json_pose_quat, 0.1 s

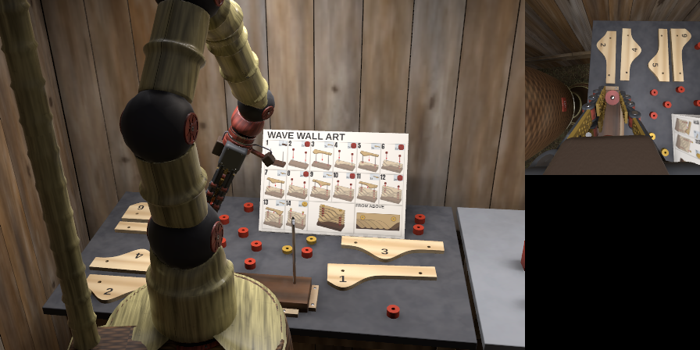R 417 -11 259, 4 43 -90, 99 -11 -1, 27. Camera -888 -145 1015, 88 1 -47, -2 -100 -4
{"arm": {"position": [0.417, -0.011, 0.259], "rotation": [0.149, -0.727, -0.650, -0.163], "gripper": 0.027}}

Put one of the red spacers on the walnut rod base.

{"arm": {"position": [0.416, -0.011, 0.252], "rotation": [0.148, -0.727, -0.650, -0.163], "gripper": 0.016}}
